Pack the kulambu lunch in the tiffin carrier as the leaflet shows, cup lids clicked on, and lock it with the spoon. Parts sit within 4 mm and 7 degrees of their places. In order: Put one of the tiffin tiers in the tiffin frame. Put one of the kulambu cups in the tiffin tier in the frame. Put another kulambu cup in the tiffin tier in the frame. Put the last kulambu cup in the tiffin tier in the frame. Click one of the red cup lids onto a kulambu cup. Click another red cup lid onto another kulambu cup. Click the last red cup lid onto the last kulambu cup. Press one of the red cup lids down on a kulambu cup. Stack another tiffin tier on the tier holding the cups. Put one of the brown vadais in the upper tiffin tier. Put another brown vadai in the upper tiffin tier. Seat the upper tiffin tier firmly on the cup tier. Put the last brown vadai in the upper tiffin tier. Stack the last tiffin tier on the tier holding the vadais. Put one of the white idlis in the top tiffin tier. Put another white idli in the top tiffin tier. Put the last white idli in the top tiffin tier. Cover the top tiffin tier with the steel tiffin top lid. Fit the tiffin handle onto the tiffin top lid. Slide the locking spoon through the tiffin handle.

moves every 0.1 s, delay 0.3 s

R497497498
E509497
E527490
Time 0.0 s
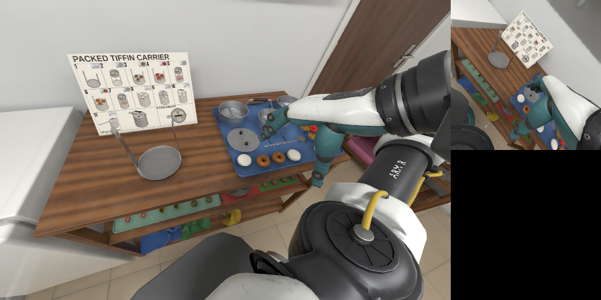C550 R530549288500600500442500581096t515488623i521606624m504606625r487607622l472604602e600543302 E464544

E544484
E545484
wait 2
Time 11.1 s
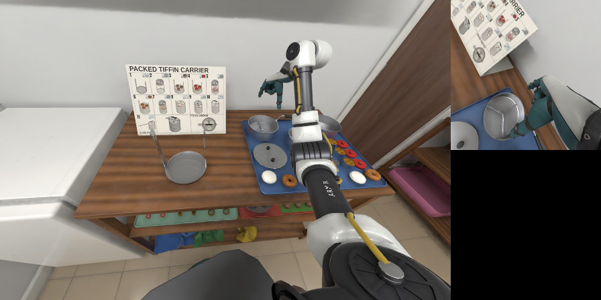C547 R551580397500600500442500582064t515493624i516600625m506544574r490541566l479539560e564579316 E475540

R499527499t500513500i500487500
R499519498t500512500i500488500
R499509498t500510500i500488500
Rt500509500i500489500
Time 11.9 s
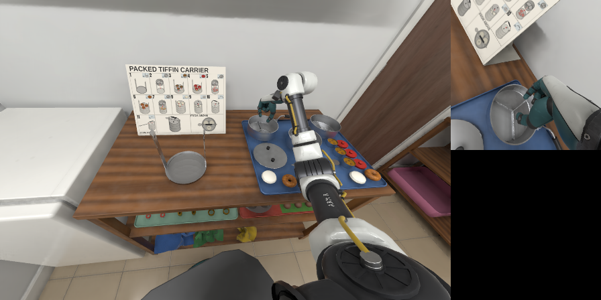C547 R551601397500600500442500582019t515522624i516568625m506544574r490541566l479539560e569590309 E475540

Rt501509498i501492498m500500499r500500499l500500499
Rt500500501i500503501m500500501r500500501l500500501
R500499499t500505499i500494499m500500499r500500499l500500499
R499508498t499496501i499504501m500500501r500500501l500500501
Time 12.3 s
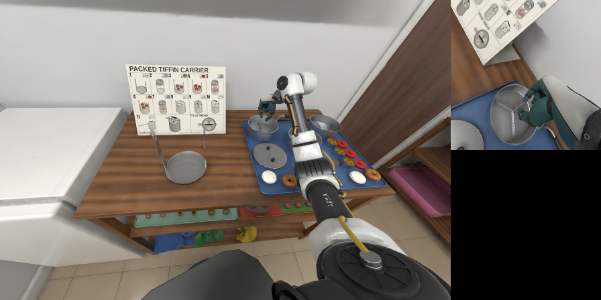C547 R551601397500600500443500582008t515530624i516561624m506544574r490541566l479539559e569590309 E475540

R499518498
R499524497500499500500
R499526498
R499524498
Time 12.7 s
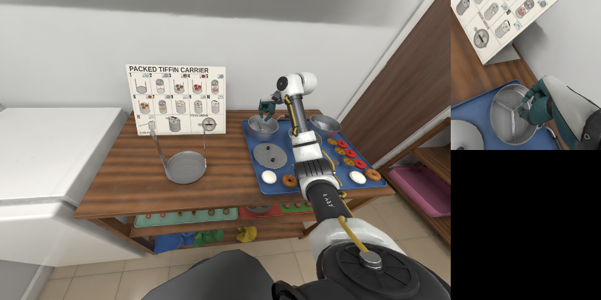C547 R551602397500600500443500582003t515533624i516559624m506543573r490540566l478539559e569591308 E475540

R499520498
R499514498
R499509499
R500504499
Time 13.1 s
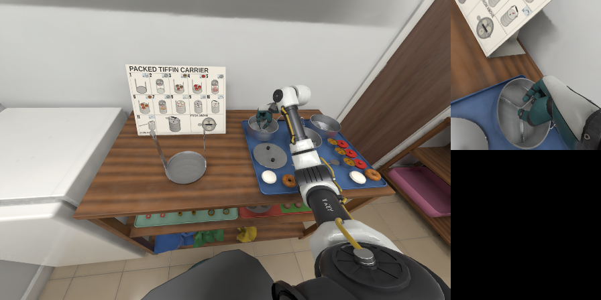C547 R551612397500600499442500582009t515529624i515563625m506544574r490540567l478539560e570595305 E475540

hold
hold
hold
hold
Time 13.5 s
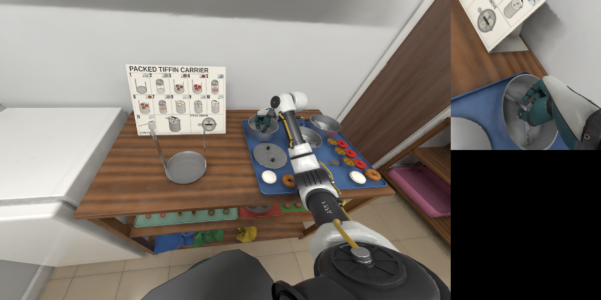C547 R551618397500600499442500582009t515529624i515563625m506544574r490540567l478539560e570597303 E475540

R499499499
hold
R499499498
R500499498
R500500498
R500500499
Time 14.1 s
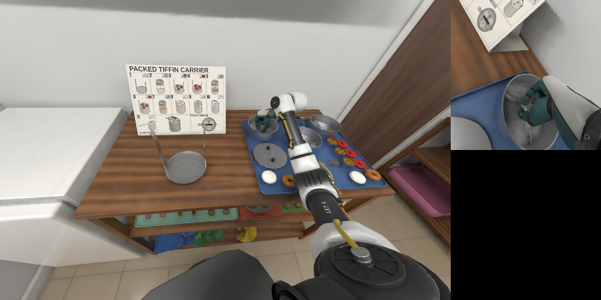C547 R551619397500600500442500582009t515529624i515563625m506544574r490540567l478539560e570597303 E475540

hold
R499499499
R499500498
hold
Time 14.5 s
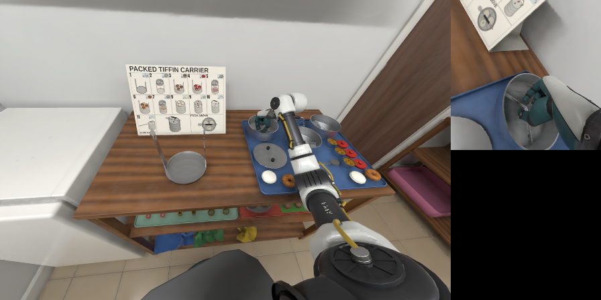C547 R551619397500600500442500582009t515529624i515563625m506544574r490540567l478539560e570597303 E475540

R500500498
Ri499501500
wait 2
Rt500505500i500497500
hold
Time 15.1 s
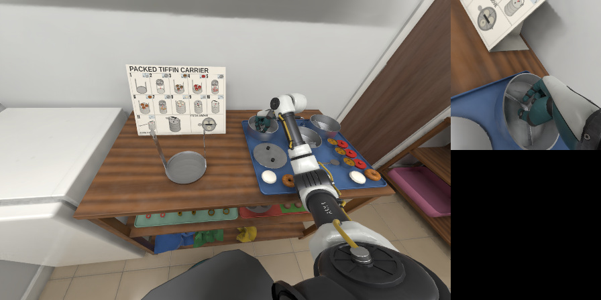C547 R551620397500600500442500582009t515529624i515564625m506544575r490540567l478539560e570598303 E475540

R500499499i500496500
Rt500505500i500496500
Rt500504500i500496500
Rt500504500i500496500
Rt500504500i500495500
Rt500504500i501495500
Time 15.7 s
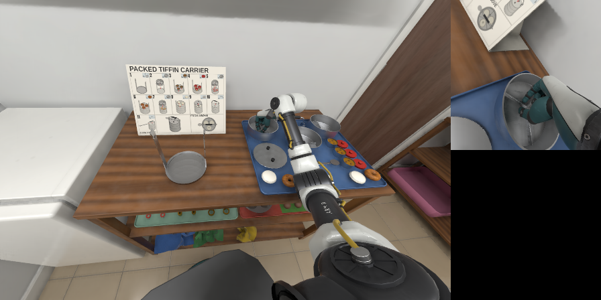C547 R551620397500600500442500582002t515534624i516560625m506543574r490540567l478539560e570597303 E475540

Rt500505500i501494500
R500499498t500501500
Rt501506498i501494498m500500499r500500499l501500499
Rt501511496i502489495m500500497r500500497l501500497
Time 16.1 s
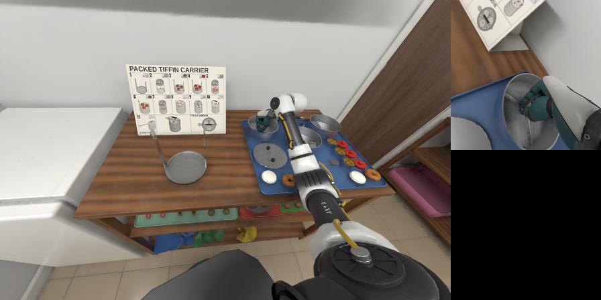C547 R551619397500600500442500582000t515538625i516556626m506543574r490540567l478539560e570597303 E475540

Rt501514494i502486493
Ri502487494m500500497r500500497l501500497
Rt502515495i503486495m500500497r500500497l501500497
Rm500500497
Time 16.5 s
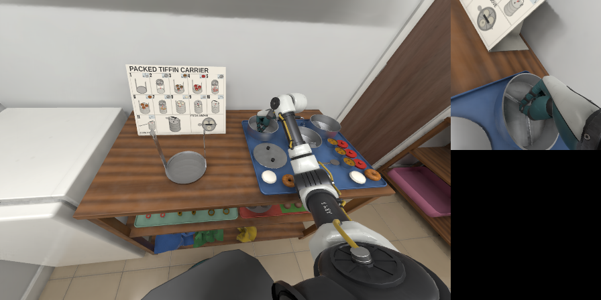C547 R551619397500600500442500582000t515540625i516554626m506544573r490540565l479539559e570597303 E475540

Rm500500497r500500497l500500498
Rt500514495i501485494m500500497r500500497l500500498
hold
R499494499m500500497r500501497l500501498
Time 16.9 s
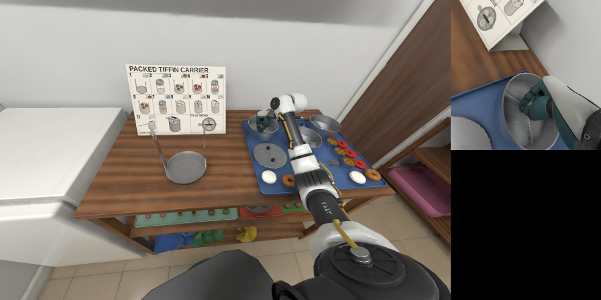C547 R551619397500600500442500582000t516541624i518554626m506544569r490540562l479539555e570597303 E475540

R500487499
R499478499t502514494m500500497
R499471498501500500500m500501498r500501499l500501499
R499471498
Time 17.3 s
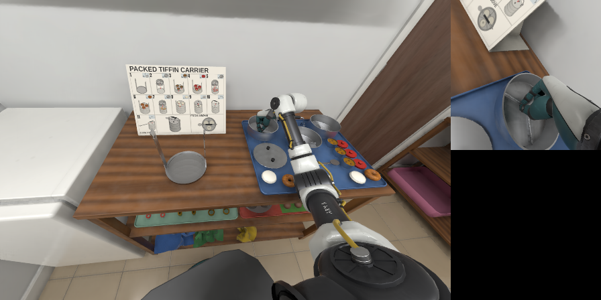C547 R551619397500600499442500582000t515541624i516554626m506544566r490540559l479540553e570597303 E475540

R500476498
R500485499t502514495r499501499l500501499
hold
hold
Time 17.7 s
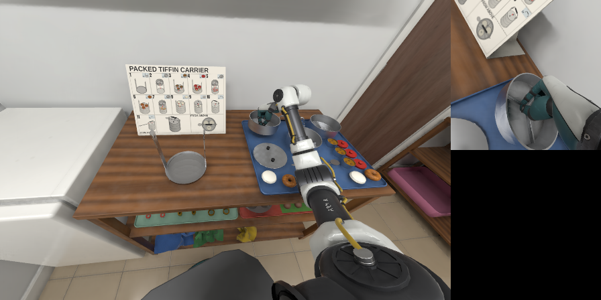C547 R551610397500600500442500582000t515541624i516553626m506545563r490542557l478541552e570594305 E475540

R499498498
hold
B497500503
B488499510
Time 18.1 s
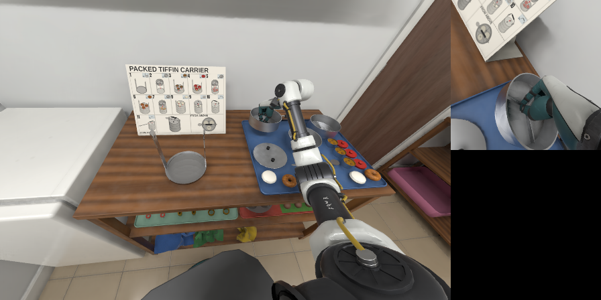C547 R551607397500600500442500582000t515541624i516553626m506545563r490542556l478542551e570593306 E475540

B475498521
B463497532
B452496541
B444495548
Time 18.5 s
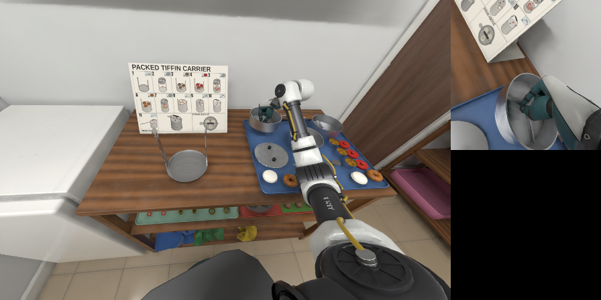C547 R551607396500600500442500582000t515541624i516553626m506545563r490542556l478542551e571593305 E475540

B440494552
B438493553
B439493552
B443494549
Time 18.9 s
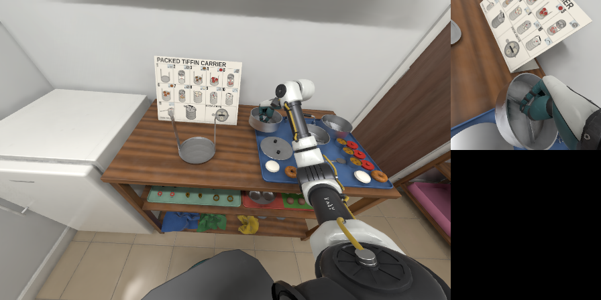C547 R551606396500600500442500582000t515541624i516553626m506545563r490542556l478542551e572593307 E475540

B451495542
B461497534
B472498525
B485499513
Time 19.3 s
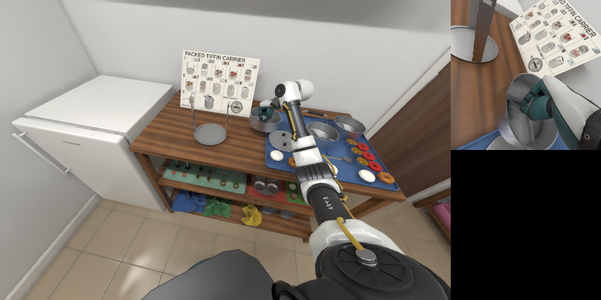C547 R551606397500600500442500582000t515541624i516553626m506545563r490542556l478542551e570593307 E475540

hold
hold
hold
hold
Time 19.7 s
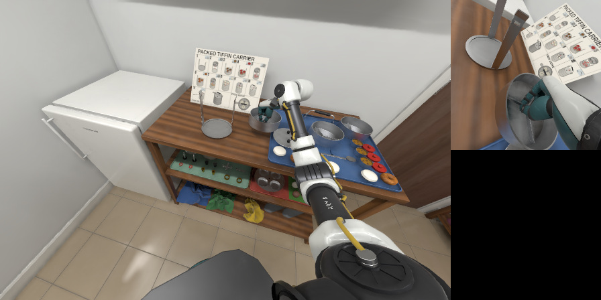C547 R550606397500600500442500582000t515541624i516553626m506545563r490542556l478542551e569593308 E475540

Rt503514495r500501500
hold
hold
hold
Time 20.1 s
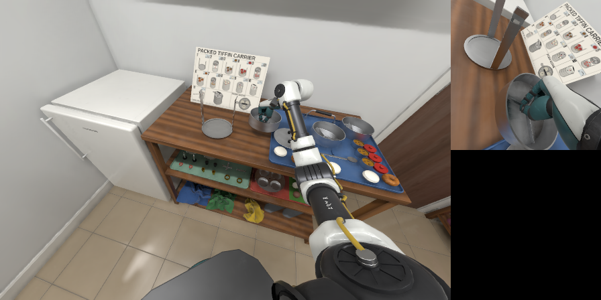C547 R551607396500600500442500582000t515541624i516553626m506545563r490542556l478542551e570593306 E475540

hold
hold
R504487498
R508475498500502500500
R509460499501503500500
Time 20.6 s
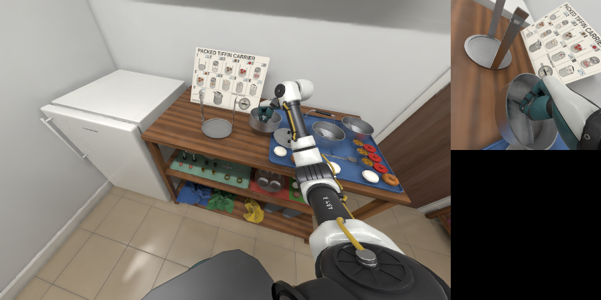C547 R551607397500600500442500582000t515541624i516553626m506545563r490543556l478542551e570593306 E475540

R506452499501505500500
R498446500501506500500
R489445500501508500500
R477449500502509501500
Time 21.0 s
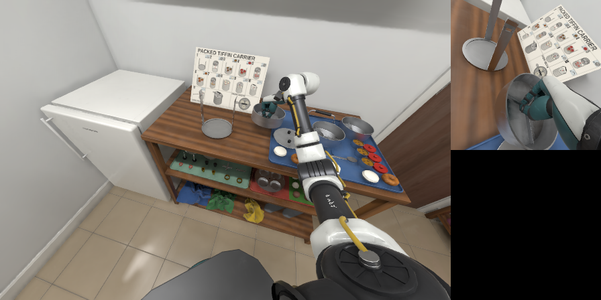C547 R553598397500600500444500583000t515541624i516553626m506545563r490543556l478542551e571589308 E475540

R467454498502509501500
R459461496502509500500
R454467494502510500500
R450476492502510500500
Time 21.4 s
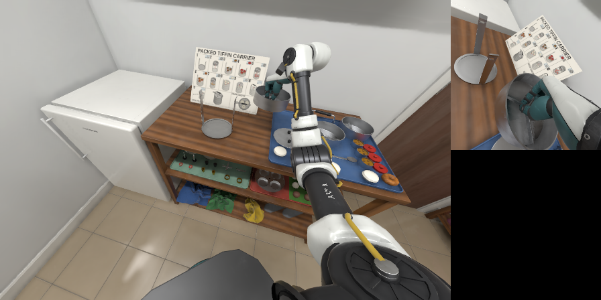C547 R550577397499600502454497589000t515541624i516553626m506545563r490543556l478542551e562581316 E475540

R448482490502509500500
R446488488501508499500
R446493486500507499500
R447499484500505500500
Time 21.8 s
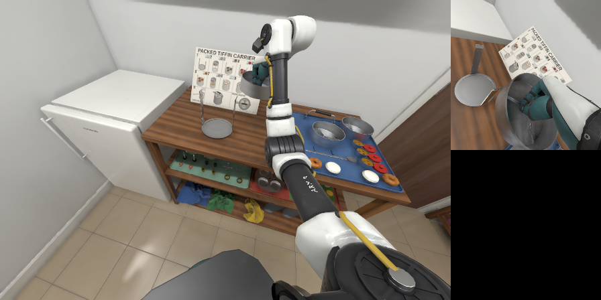C547 R531564396499600505467495594000t515541624i516553626m506545563r490543556l478542551e542577320 E475540

R448505483500504500500
R450512481499503500500
R452518480499503500500
R457526480498502500500
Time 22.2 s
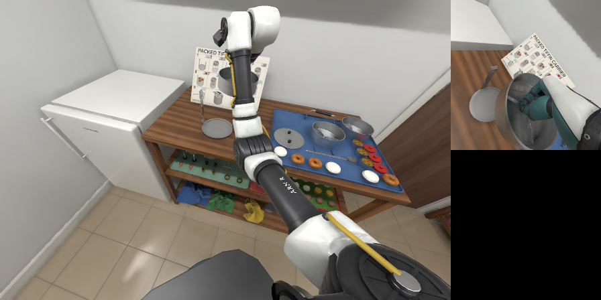C547 R509561391499600506476494597000t515541624i516553626m506545563r490543556l478542551e520577318 E475540

R462533481
R472540484498500500500
R482546487498500500500
R494550492498500500500
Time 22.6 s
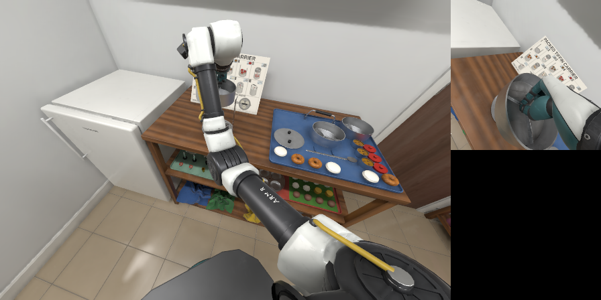C547 R489570384500600505481495598000t515541624i516553626m506545563r490543556l478542551e503583309 E475540

R504551497498500500500
R512546503
R515540506499501500500
R514530506
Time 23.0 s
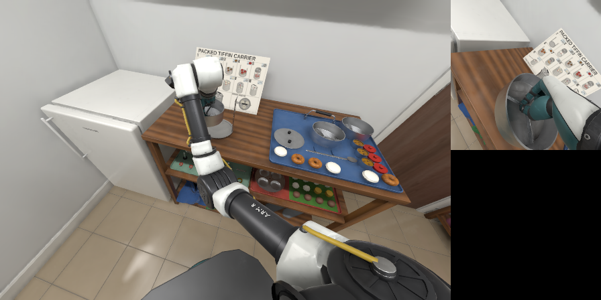C547 R481589379500600502481498598000t515541624i516553626m506545563r490543556l478542551e499596299 E475540

R511520504500501500500
R507509502
hold
R500498499
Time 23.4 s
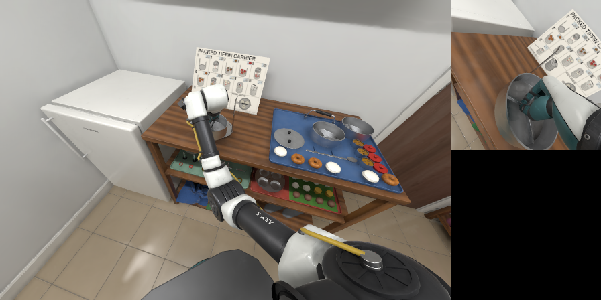C547 R486607381500600500482500598000t515541624i516553626m506545563r490543556l478542551e506605295 E475540

hold
hold
R501502506502501497500
R503506513503501495500
R505509520503501495500
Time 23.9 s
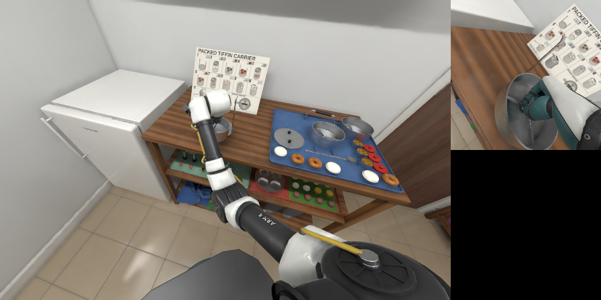C547 R488610382499600500482500598000t515541624i516553626m506545563r490543556l478542551e508607295 E475540

R507510524503501496500
R507507524
R506503522
R505500518
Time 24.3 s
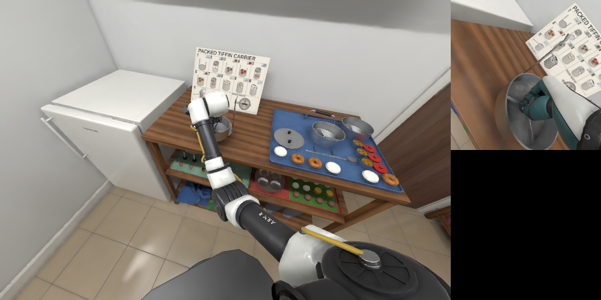C547 R490613387505600503483498599000t515541624i516553626m506545563r490543556l478542551e509606296 E475540

R503499514
R503498511
R502498507
R501498503
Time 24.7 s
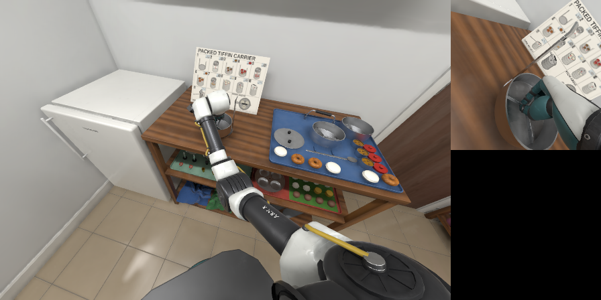C547 R493616397507600504484497599000t515541624i516553626m506545563r490543556l478542551e512602301 E475540

R500498500
R499500499
R499503498
R500504498
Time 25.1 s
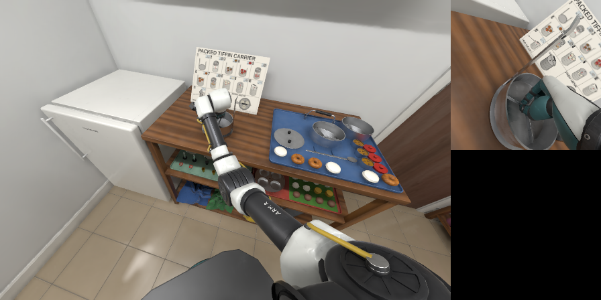C547 R494617401506600504484497599000t515541624i516553626m506545563r490543556l478542551e513599303 E475540

R500502499
R500500499
hold
hold
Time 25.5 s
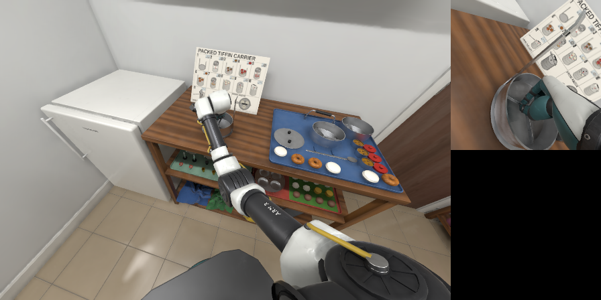C547 R494618401507600504484497599000t515541624i516553626m506545563r490543556l478542551e513600303 E475540

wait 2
Rt502507498i501493498
Rt501500500i500499500
Rt500498500i500502500
Rt500496500i500504500
Rt500494499i499507499m500500502r500499502l500499501
Rt500494500m500499505r500500504l501497503
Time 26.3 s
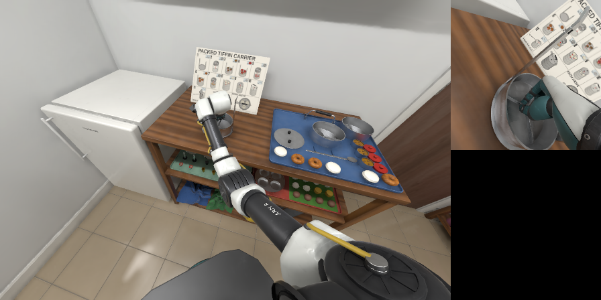C547 R494619401506600504484497599000t515539625i516554626m506545563r490543556l478542551e513600303 E475540

Rt500496500m500499503r500499505l500499504
Rm500499506r500499503l501499503
Rm500500505r500497504l501499506
Rm500500505r500498504
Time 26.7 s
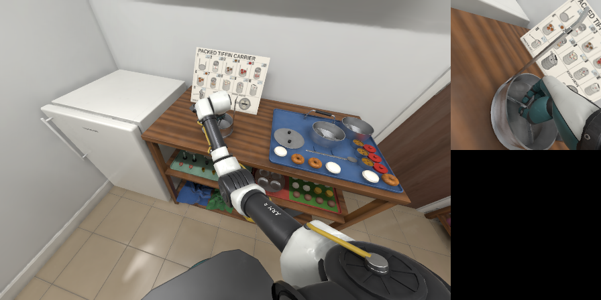C547 R494619401506600504484497599004t515533624i516560625m506544567r490542559l478540553e513600303 E475540

Ri500499500
Rm500500502r500500502
Rm500500502
R499492499r500500501
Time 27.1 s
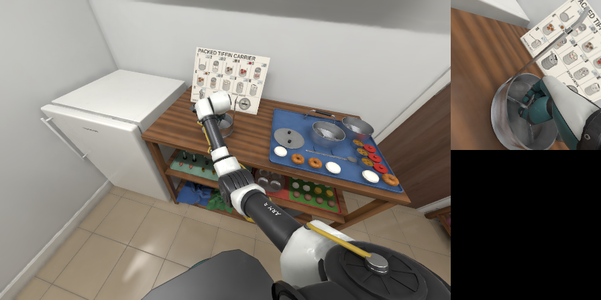C547 R494619401507600504484497599005t515532624i515562625m506544572r490540564l479539559e513600303 E475540

R499481499
R500466499t500488500i499513500
R500454498500501500500t500480500i499521500
R503446499500503500500
R507443501501505501500i500510500
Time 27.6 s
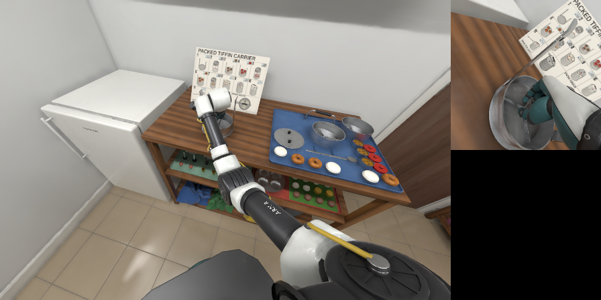C547 R494614401506600504484497599005t515532624i515561625m507544574r490540566l479539559e512599304 E475540

R513443503501506502500
R520445504501507502500
R527447505501508501500
R532452506501509501500
